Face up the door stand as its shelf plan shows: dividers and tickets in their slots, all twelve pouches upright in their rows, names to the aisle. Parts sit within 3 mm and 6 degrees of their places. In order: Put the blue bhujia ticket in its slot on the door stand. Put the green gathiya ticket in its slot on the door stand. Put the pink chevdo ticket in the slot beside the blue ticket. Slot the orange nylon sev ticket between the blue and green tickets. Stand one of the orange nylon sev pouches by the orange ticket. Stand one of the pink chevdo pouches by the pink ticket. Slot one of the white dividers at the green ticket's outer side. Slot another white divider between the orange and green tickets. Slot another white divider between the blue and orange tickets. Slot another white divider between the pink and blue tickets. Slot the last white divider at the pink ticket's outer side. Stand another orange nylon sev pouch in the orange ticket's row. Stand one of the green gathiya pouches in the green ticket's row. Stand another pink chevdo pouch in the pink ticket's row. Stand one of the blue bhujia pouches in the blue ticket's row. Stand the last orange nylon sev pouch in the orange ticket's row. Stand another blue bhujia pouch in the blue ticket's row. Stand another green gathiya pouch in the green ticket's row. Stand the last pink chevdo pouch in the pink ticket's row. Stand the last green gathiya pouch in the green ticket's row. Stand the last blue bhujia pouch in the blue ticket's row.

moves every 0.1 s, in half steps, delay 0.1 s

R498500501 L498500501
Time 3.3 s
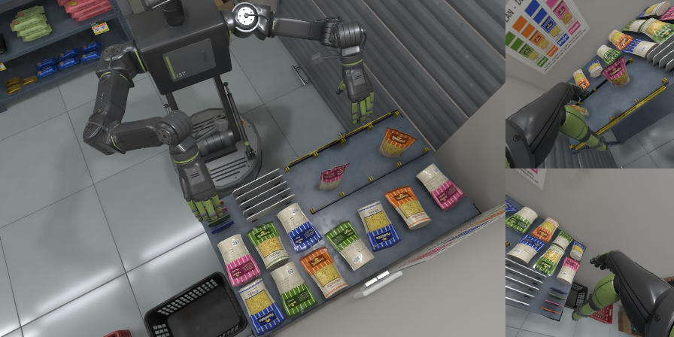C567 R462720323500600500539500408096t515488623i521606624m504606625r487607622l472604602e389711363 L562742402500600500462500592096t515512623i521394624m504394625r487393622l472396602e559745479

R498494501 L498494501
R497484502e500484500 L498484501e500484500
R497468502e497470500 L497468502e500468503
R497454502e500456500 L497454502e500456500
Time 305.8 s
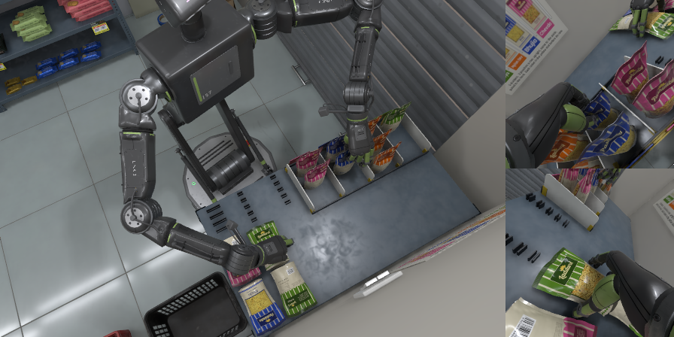C567 R503788298500600499590500544096t515492624i524603625m506602625r490540566l478539559e413734313 L565767371498600500478500597001t518462625i521446625m504448623r487414621l473412609e575703469

hold
hold
hold
hold
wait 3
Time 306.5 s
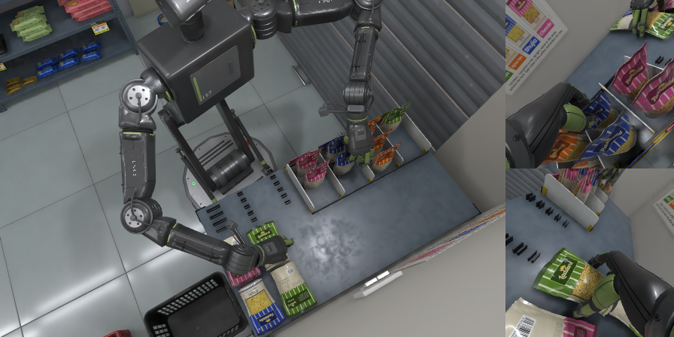C567 R503788298500600499590500544096t515492624i524603625m506602625r490540566l478539559e413734313 L565767371498600500478500597001t518462625i521446625m504448623r487414621l473412609e575703469

hold
hold
hold
hold
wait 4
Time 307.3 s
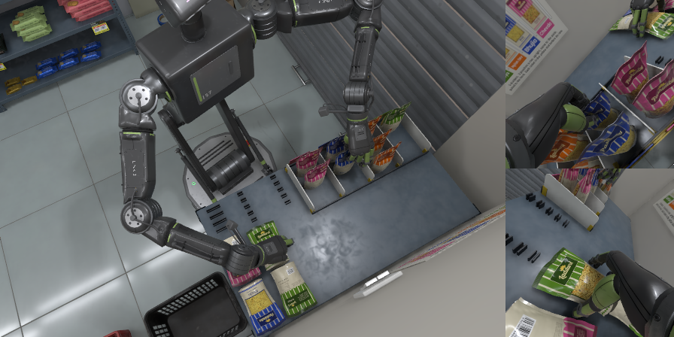C567 R503788298500600499590500544096t515492624i524603625m506602625r490540566l478539559e413734313 L565767371498600500478500597001t518462625i521446625m504448623r487414621l473412609e575703469

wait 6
Rt500511500i500490500m500491500 Lt497510499i500488500m500486502r501520500l500518501
Rt500514500i500488500m500488500 Lt496525498i500478499m500476501r501508500l500508500
Rt500512500i500489500m500488500 Lt497525498i500478499m500481500
Rt500502500i500499500m500498500 Lt499512500i500487500m500488500r500496500
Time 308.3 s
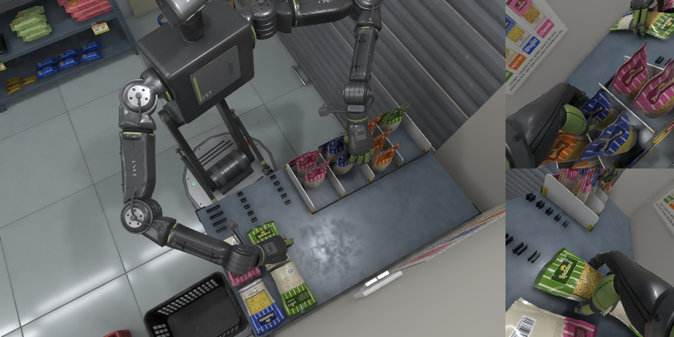C567 R503788298500600499590500544078t515501624i524593626m506594625r490540566l478539559e413734313 L565767371498600500478500597023t516472624i521435625m504435625r488427622l472425610e575703469

Rt500506500i500497500m500497500r500500498l501500498 Lt500501501i500497501
Ri500497500m500497500r500500497 Lm500498501
R498494501t500506500l500500497 L498492501
R498478501t500504500i500497500m500497500r500501498 L498474501
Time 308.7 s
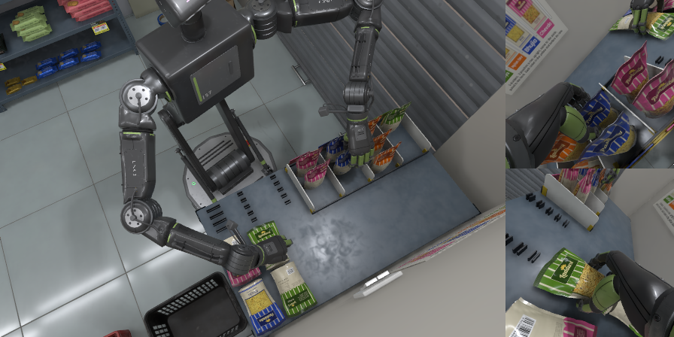C567 R503788298500600499590500544067t515507624i524589625m506588625r490540564l479539558e413734313 L565767371498600500478500597046t514484624i521423625m504423625r488422622l473421609e575703469

R498460501t500504500i500497500r499501498l500501498 L498454501
R498448501t500504500m500497499 L498440501e498476501
R501438502503502500500t500503500i500498500 L498436501e498474501
R509424503507506503500t500502500 L497440500e498474501
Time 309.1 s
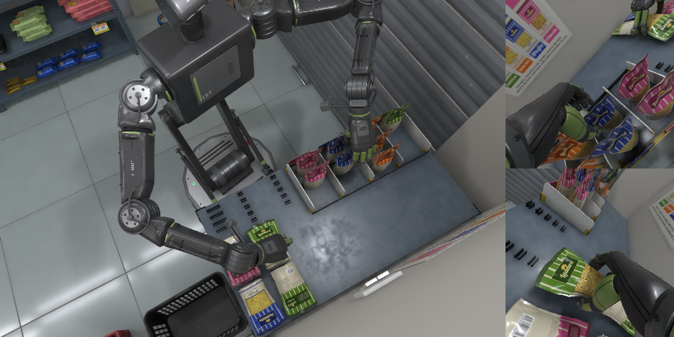C567 R503781298500600499590500544062t515510624i524587625m506586625r490541561l479540555e413731312 L565759371498600500478500597045t514483625i521423625m504423625r488423622l473421609e574700470

R518412505513512505500r500500501l500499501 L498448497503494500500
R534406510523522508500t500501500 L498456487503482500500
R546414514534530510500r500500502l501499502 L499464474504470502500
R552438515540536511500 L498468462508458504500
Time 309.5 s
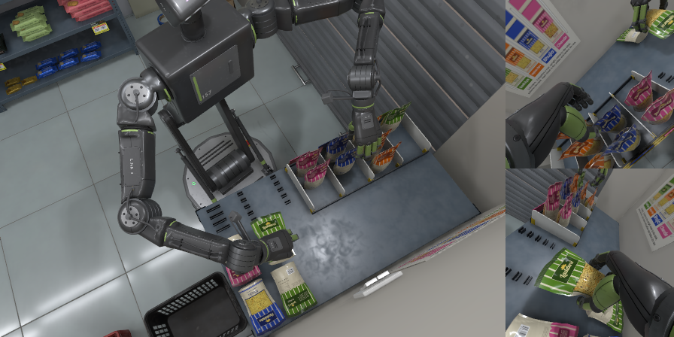C567 R507762300497599510594499535061t515510624i524586625m506585625r490541562l478540556e417724310 L565747370498600501472499596045t514483625i521423625m504423625r488423622l473421609e574695468

R554460514540538509500 L498468455509450506500
R552474515542536505500t500501500m500500501r500500501l500500501 L497468453509446506500
R550486516543536502500 L496468452507444507500e488464413
R550494516543538499500 L497470451507442507500
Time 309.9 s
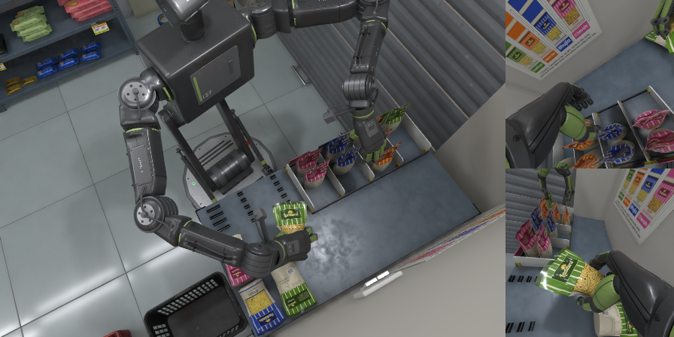C567 R519752304497591540600499509061t515510624i524586625m506585625r490541564l479539558e429721310 L565740361493600506441491580045t514483625i521423625m504423625r488423622l473421609e575690453

R550500516541538496500e513518508 L498474452506442508500
R549504517541538493500r500499501e504526509 L497476451504442509500
R548508520542536490500 L497476451504442509500
R548512520541536486500 L497476451503442508500
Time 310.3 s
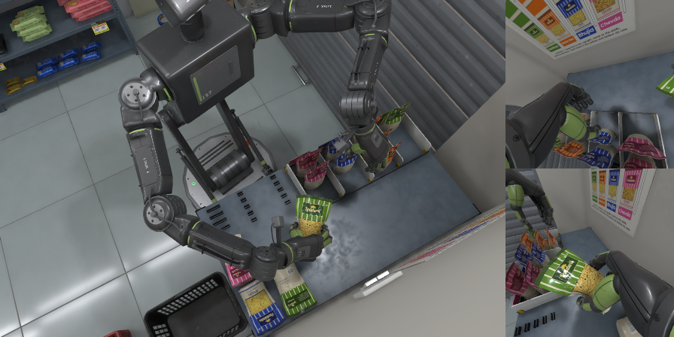C567 R531751309514574566598499480061t515510624i524586625m506586626r490541564l479539558e432725312 L565735350483598505413483547045t514483625i521423625m504423625r488423622l473421609e570684435

R548516520540538484500 L497480453501442509500
R546516521539538483500 L497482453500442510500
R548518523537538479500 L497482453498442511500e455492429
R549520524534536476500 L495486455497444509500e453494433
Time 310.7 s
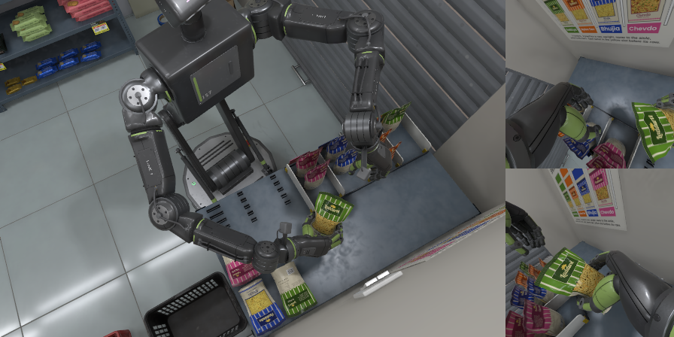C567 R543753313541548578589499454061t515510624i524586625m506586626r490540565l479539558e432737317 L564730339475597498403475505045t514483625i521423625m504423625r488423622l473421609e562682418

R544520525532534475500 L495488457496446508500e453502436
R538516523526530477500 L494494463496454508500e456506443
R530512515519526482500 L494500470497462507500
R521504512512518486500 L494506477498474504500
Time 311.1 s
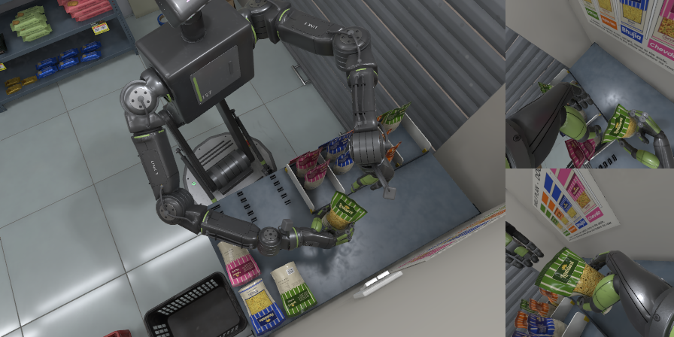C567 R553756317565521573574498433061t515510624i524586625m506586626r490540565l479539558e432750325 L563728328472595485411468468045t514483625i521423625m504423625r488423622l473421609e552681405

R514500510509510491500 L495510486498484501500
L497506495
R501500504502502499500
hold
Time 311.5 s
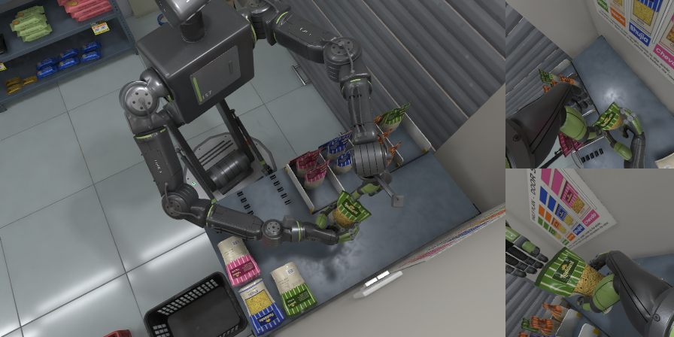C567 R557756319573511568568498427061t515510624i524586625m506586626r490540565l479539558e434754329 L562729324472594480417466456045t514483625i521423625m504423625r488423622l473421609e548683399

R498500501
hold
hold
hold
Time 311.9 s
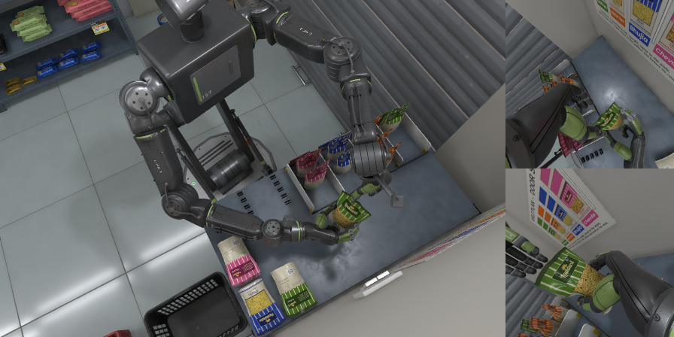C567 R557757319573511567568498426061t515510624i524586625m506586626r490540565l479539558e434755330 L562729324472594480416466457045t514483625i521423625m504423625r488423622l473421609e548683399

L496502498505496497500t501508500i500492500m500492500r500492500l500492500
L494506492508494494500
L492508489510496493500l500494500
L493508490511496495500i500498500
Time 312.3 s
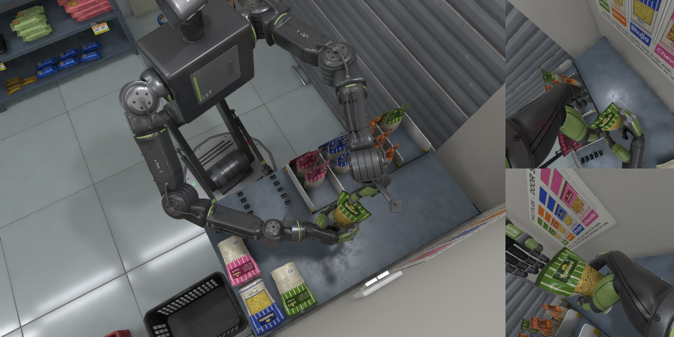C567 R557757319573511567568498426061t515510624i524586625m506586626r490540565l479539558e434755330 L562730323475595483417470453059t515490625i521416626m504416625r488416622l472413609e544684396

L490520492t500501500i500499500m500499500r500499500
L487538495
L488550496
L487554495499500498500
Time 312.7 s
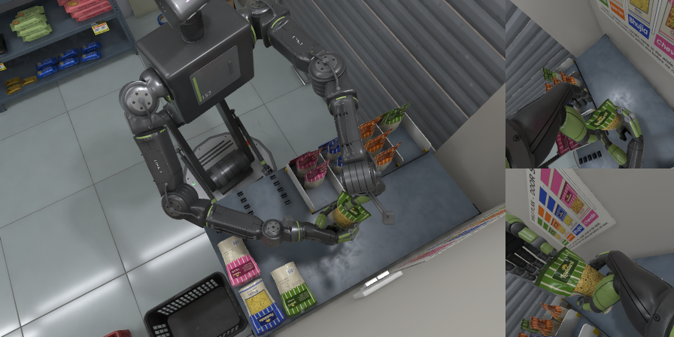C567 R557757319573511567568498426061t515510624i524586625m506586626r490540565l479539558e434755330 L560736321477596487417474451062t515492625i521415625m504415625r488414622l472412609e539687391

L487546495
L489532498
L493516500
hold
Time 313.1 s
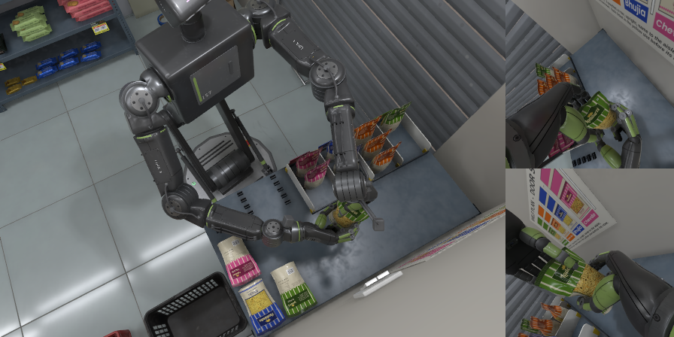C567 R557757319573511567568498426061t515510624i524586625m506586626r490540565l479539558e434755330 L558745320478597487417474451062t515492625i521415625m504415625r488414622l472412609e539692391

L500500503
hold
Lt501493500i500507500m500507500
Lt503477500i501509501m500508502
Lt501481501i502506502m499507503
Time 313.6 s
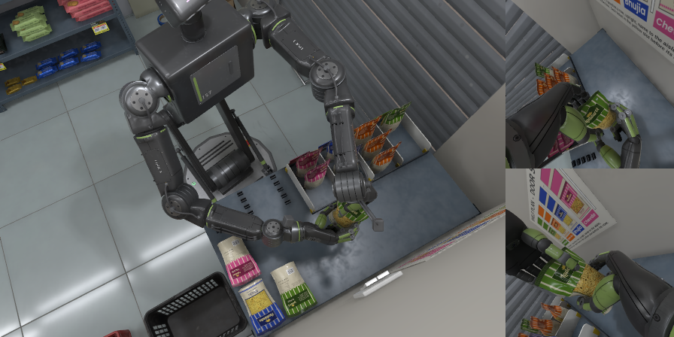C567 R557757319573511567568498426061t515510624i524586625m506586626r490540565l479539558e434755330 L558745320478597487417474451054t516487625i521419626m504419626r488414622l472412609e539692391

Lt501482500i502506501m499507502
Lt501485499i501507501m500509500
Li500508500m500511499
Li499509500m501511498
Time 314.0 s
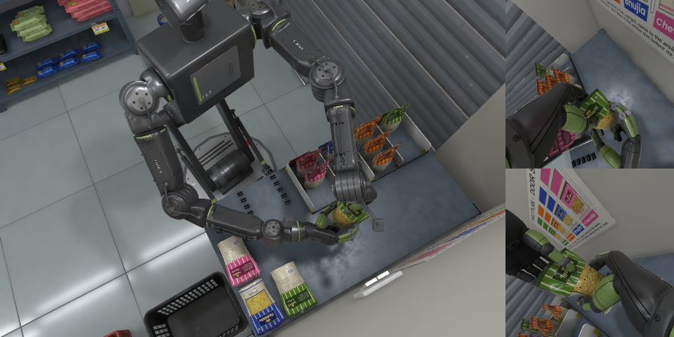C567 R557757319573511567568498426061t515510624i524586625m506586626r490540565l479539558e434755330 L558745320478597487417474451021t518464625i523427628m503429628r488414622l472412609e539692391

Li499510499m501511498
Li499511498m501510497
Li499511498m500510497
Li499511498
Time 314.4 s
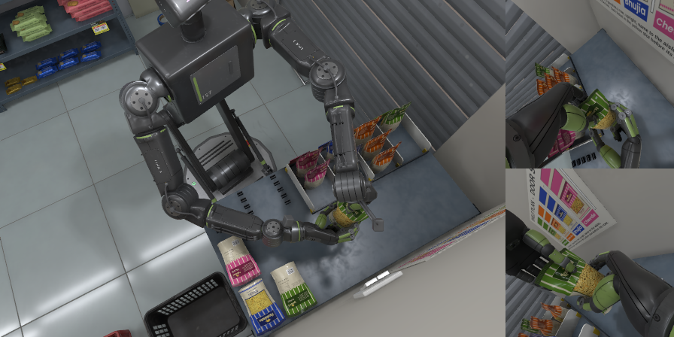C567 R557756319573511567568498426061t515510624i524586625m506586626r490540565l479539558e434754330 L558745320478597487417474451008t518463625i522437627m504442625r488414622l472412609e539692391

Li499510498
hold
hold
hold
